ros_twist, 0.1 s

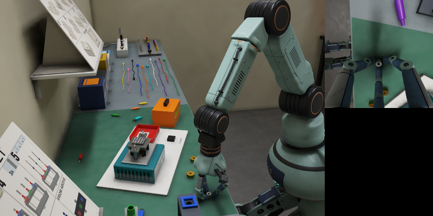R 356 228 815, 1 0 -100, 94 -34 1, 22, tips 0 -18 147, 17 10 147, -17 10 146. Base. Camera 558 987 1469, -8 -90 -42, -99 11 -4

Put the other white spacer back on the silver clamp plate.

twist: {linear: {x: 0.000, y: 0.000, z: 0.000}, angular: {x: 0.00, y: 0.00, z: 0.00}}
gripper: {position: 0.017}
thumb: {thumb_x: 0.000, thumb_y: 0.055, thumb_z: -0.004}
index: {index_x: -0.044, index_y: -0.024, index_z: -0.007}
middle: {middle_x: 0.040, middle_y: -0.021, middle_z: 0.000}
cmd_vel: {linear: {x: 0.000, y: 0.000}, angular: {z: 0.00}}
